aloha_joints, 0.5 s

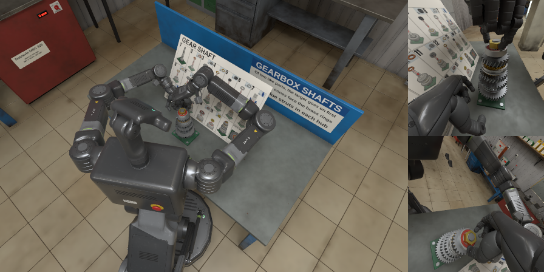R joints 84 34 -64 107 105 -79 -28, 395 -35 1001, 0 0 -100, -17 99 0, 21, tips 15 22 124, 15 72 125, 6 43 74, -10 40 66, -21 39 60. L joints 83 20 -88 63 128 -80 -44, 463 21 876, -51 0 -86, 1 100 0, 39, tips 16 -10 115, 15 -84 116, 6 -44 74, -10 -40 66, -22 -39 60. Torso joints 255. Base. Camera -265 -270 1924, 50 10 -86, 18 -98 -1
[1.449, 0.346, -1.527, 1.092, 2.240, -1.391, -0.774, 0.41, 0.016, -0.010, 0.115, 0.015, -0.084, 0.116, 0.006, -0.044, 0.074, -0.010, -0.040, 0.066, -0.022, -0.039, 0.060, 1.462, 0.600, -1.125, 1.862, 1.826, -1.372, -0.492, 0.22, 0.015, 0.022, 0.124, 0.015, 0.072, 0.125, 0.006, 0.043, 0.074, -0.010, 0.040, 0.066, -0.021, 0.039, 0.060, 0.255, 0.000, 0.000, 0.000]

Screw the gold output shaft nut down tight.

[1.449, 0.345, -1.527, 1.090, 2.240, -1.392, -0.775, 0.41, 0.016, -0.009, 0.115, 0.015, -0.084, 0.116, 0.006, -0.043, 0.074, -0.010, -0.040, 0.066, -0.021, -0.039, 0.060, 1.460, 0.625, -1.126, 1.923, 1.791, -1.342, -0.395, 0.22, 0.015, 0.022, 0.124, 0.015, 0.071, 0.125, 0.006, 0.044, 0.074, -0.010, 0.040, 0.065, -0.021, 0.039, 0.060, 0.255, 0.000, 0.000, 0.000]
